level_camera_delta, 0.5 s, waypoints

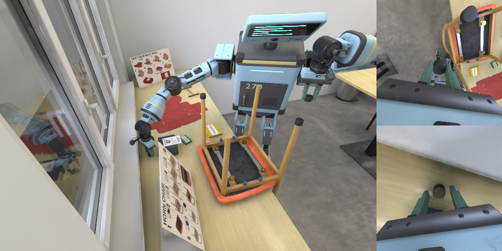R -303 921 900, 0 100 0, -69 0 73, 50. L 492 478 760, 0 100 1, -96 0 27, 29. Base. Camera 945, -4 62 78, 100 6 0

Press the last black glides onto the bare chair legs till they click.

R500504500500500500460 L500500500500500500472 B500500500
